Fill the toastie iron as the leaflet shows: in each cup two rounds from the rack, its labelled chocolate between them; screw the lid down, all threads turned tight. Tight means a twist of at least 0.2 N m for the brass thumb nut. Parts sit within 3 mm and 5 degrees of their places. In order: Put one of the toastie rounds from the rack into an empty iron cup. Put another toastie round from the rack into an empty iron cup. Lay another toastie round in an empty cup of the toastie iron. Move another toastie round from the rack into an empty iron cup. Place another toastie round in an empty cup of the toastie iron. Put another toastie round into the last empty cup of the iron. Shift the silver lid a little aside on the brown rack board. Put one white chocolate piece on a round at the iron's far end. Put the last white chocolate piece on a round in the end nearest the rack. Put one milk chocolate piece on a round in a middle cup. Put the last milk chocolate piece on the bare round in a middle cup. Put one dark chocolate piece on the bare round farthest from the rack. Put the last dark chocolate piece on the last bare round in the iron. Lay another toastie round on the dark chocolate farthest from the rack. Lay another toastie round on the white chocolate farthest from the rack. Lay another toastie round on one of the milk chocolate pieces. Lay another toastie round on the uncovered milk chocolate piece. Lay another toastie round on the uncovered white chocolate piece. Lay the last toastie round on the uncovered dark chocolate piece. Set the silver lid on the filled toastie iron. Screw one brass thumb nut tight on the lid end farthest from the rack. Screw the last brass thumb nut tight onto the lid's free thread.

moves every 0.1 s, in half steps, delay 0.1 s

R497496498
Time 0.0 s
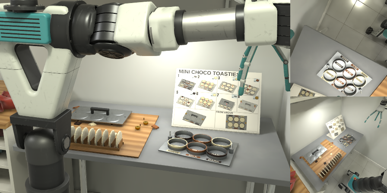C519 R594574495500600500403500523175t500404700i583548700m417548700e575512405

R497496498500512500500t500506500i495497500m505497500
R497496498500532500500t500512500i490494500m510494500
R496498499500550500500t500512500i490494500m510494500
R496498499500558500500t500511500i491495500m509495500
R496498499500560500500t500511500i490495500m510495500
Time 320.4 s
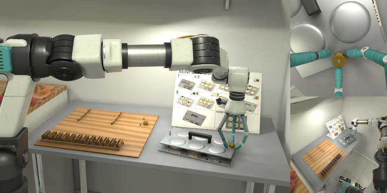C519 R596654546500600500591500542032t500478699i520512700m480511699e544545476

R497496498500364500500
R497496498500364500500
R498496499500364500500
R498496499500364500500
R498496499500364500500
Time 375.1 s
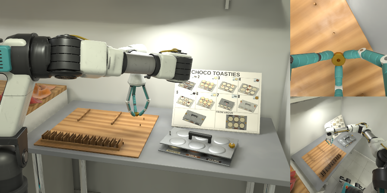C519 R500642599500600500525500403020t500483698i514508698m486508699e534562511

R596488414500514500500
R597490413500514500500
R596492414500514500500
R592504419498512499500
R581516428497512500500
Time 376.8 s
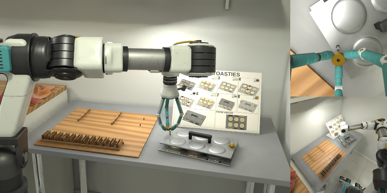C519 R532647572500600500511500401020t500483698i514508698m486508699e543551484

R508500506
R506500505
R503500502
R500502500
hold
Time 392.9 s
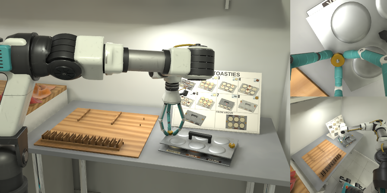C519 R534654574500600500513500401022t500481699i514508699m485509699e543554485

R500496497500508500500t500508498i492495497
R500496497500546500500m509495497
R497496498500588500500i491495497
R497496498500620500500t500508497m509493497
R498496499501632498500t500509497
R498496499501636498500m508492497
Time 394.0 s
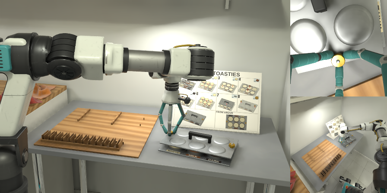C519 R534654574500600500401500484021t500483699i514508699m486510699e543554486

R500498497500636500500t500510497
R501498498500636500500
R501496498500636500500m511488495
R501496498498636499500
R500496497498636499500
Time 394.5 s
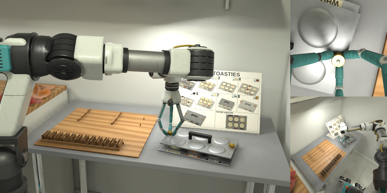C519 R533654574500600500435500576021t500483699i514508699m486510699e543554486

R500498497500636500500
R500498497500636500500t500509497i486493495
R500496497500636500500
R500496497500636500500
R500496497500636500500
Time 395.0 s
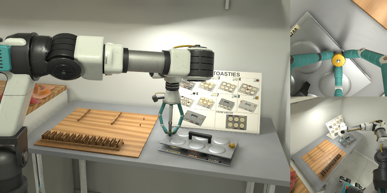C519 R534654574499600500521500598020t500483699i515508699m486508699e543554486

R501496496500636500500m511491496
R499496494498636499500
R498496496498636499500
R498496496500636500500
R498496496500636500500
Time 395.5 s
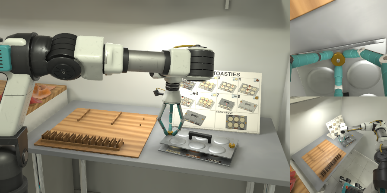C519 R534654574499600500597501524020t500482699i515507699m486508699e543554485

R498496496500636500500
R498496496500636500500i485495494m511492495
R498496496500630500500t500507498i489496496m508494497
R498496496500592500500t500503499i496499499m503498499
Rt500499500i501500500m499500500
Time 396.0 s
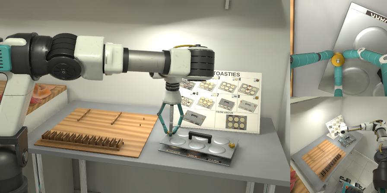C519 R534654574499600500573501431021t500482699i515507699m486508699e543554485

Rt500499500i501501500m499501500
Rt500499500i502501500m498501500
Rt500498500i502502500m498501500
Rt500498500m498501500
hold
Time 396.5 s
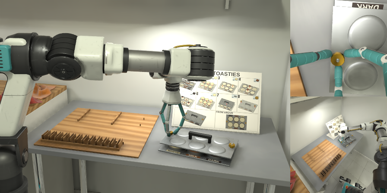C519 R534654574499600500564501423027t500479699i518509699m483509699e543554485

R498496499501494498500i502502500m498501500
R498496499501456498500m498501500
R498498499500412500500m498501500
R498498499500380500500m499501500
R498498499500368500500t500499500
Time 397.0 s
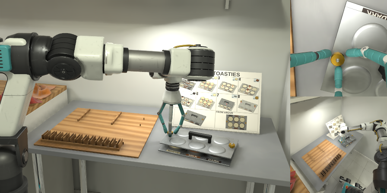C519 R534654574500600500589501455032t500478699i520511699m480511699e543554485

R497496498500364500500
R497496498500364500500
R498496499500364500500i500501500
R498498499500364500500
R498498499500364500500
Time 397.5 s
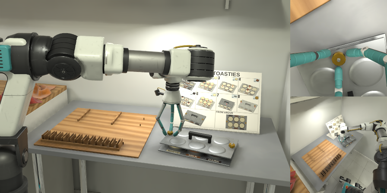C519 R534654574499600500585501553032t500477699i520511699m480511699e543554485

R497498498500364500500
R498496499500364500500e501496506
R497496498500364500500
R498494499500362500500
R498496496500362500500
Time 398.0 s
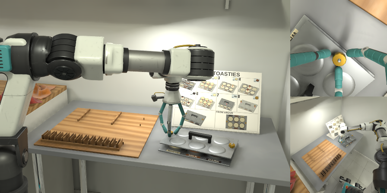C519 R534654574500600499499501600033t500477699i520512699m480511699e543554486

R500498497500364500500
R498498499500364500500
R498498499500364500500
R497496498500364500500
R497496498500364500500
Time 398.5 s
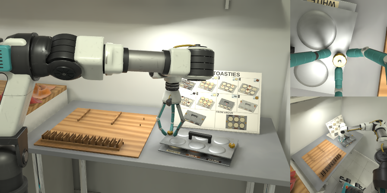C519 R534654574500600499414500552033t500477699i520512699m480511699e543554486

R498496499500364500500
R498498499500364500500
R498498499500364500500
R497498498500364500500
R497496498502364501500
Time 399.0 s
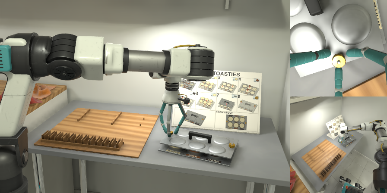C519 R534654574500600499407500463033t500477699i520512699m480511699e543554486

R498496499502364501500
R500496497500364500500t500502500i498499500m502499500
R500496497501364498500t500507500i496498500m504498500
R498498496501372498500t500505500
R498496499500408500500t500504500i496498500m504498500
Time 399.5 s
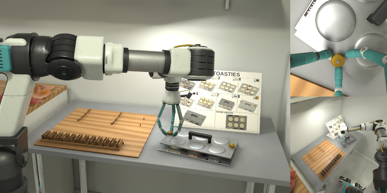C519 R534654574500600500492500400025t500481699i517510699m483510699e543554485

R497498498500452500500t500499500i497498500m500499500
Ri497498500m499500500
Rt500503499i497498499m505498499
Rt500507498i494496497m509495497
R498496499500508500500t500506499i495497498m507496498
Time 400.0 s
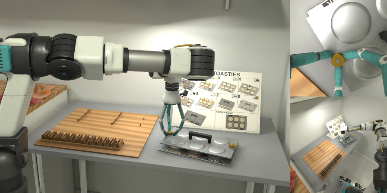C519 R534654574500600500513500401022t500482699i514508699m485509699e543554485

R500496497500546500500t500506499i494496498m507496498
R498496496500588500500t500507498i493496497m508495497
R498496496500620500500i491496497m509494497
R498496499500632500500t500508498
R498496499500636500500
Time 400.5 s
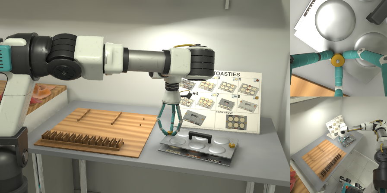C519 R534654574500600500453500412021t500482699i513508699m485509699e543554485

R498496499500636500500m509493496
R497496498500636500500i491495497m510492496
R498496499500636500500i490494497
R498496499500636500500t500508497
R498496499500636500500i489494496m511492496
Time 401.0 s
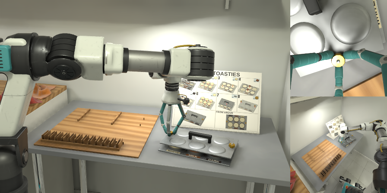C519 R534654574500600500401500484020t500483699i514508699m485509699e543554485

R498496499500636500500
R498496499500636500500i488494496m511491496
R500496497500636500500
R500496497500638500500i487494495m511490495
R500496497500638500500t500509497i486493495m512490495
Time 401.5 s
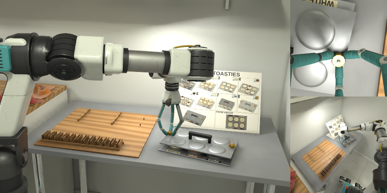C519 R534654574500600500434500576020t500484699i514509699m486510699e543554485

R501496498500636500500
R501496498500636500500
R501496498500636500500i487494495
R500496497500636500500
R500496497500636500500
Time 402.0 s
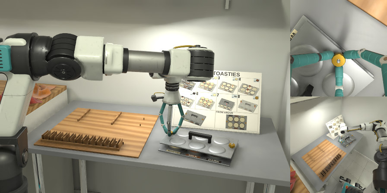C519 R534654574499600500540500592020t500483699i514508699m486509699e543555485

R500496497500636500500i485493494
R500496497500636500500
R501496496500636500500
R501496496500636500500i486494495
R501496496500638500500
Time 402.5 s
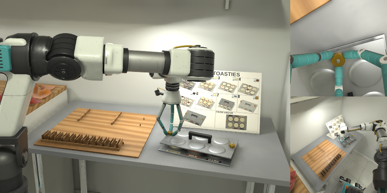C519 R534654574499600501597501524020t500483699i514508699m486509699e543555485

R499496494500638500500
R498496496500636500500
R498496496498628499500t500508498i490496497m509494497
R498494496498590499500t500503499i497499499m503498499
R498494496500548500500t500499500i501500500m499500500
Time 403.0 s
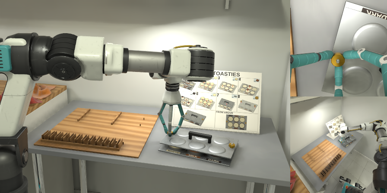C519 R534654574500600500573500431020t500482699i514508699m486508699e543554485

Rt500499500i501501500m499501500
Rt500499500i501502500m498501500
Rt500498500i502502500m498501500
R498498499m498501500
hold
R498498499500492500500i502501500m498501500
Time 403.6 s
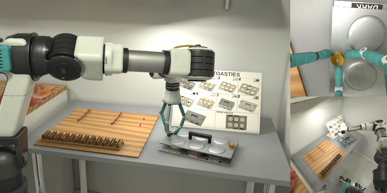C519 R534654574500600501563501423028t500478699i517510699m482510699e543554485

R498496499500454500500i502501500m498501500
R498496499500412500500t500499500i502501500
R497496498500380500500e501496506
R497498498500368500500
R498496499500364500500
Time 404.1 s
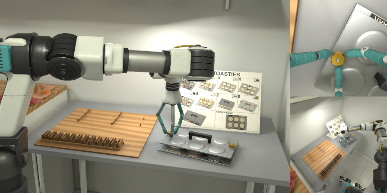C519 R534654574499600500597501474032t500477699i519511699m481511699e543554485

R500498497500364500500
R498498499500364500500
R498496499500364500500
R497496498500364500500
R497496498500364500500
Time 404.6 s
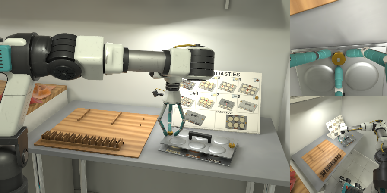C519 R534654574500600500573501569032t500477699i519511699m481511699e543554486

R497498498500364500500
R498498499500364500500
R498498499500364500500
R498496499500364500500
R497496498500364500500
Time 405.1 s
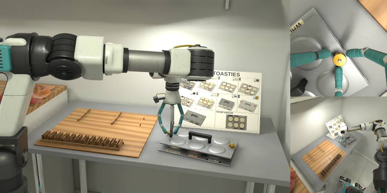C519 R534654574500600499479501598032t500477699i519511699m481511699e543554486

R497496498500364500500
R498496499500364500500
R498496499500364500500
R498498499500364500500
R497498498500364500500
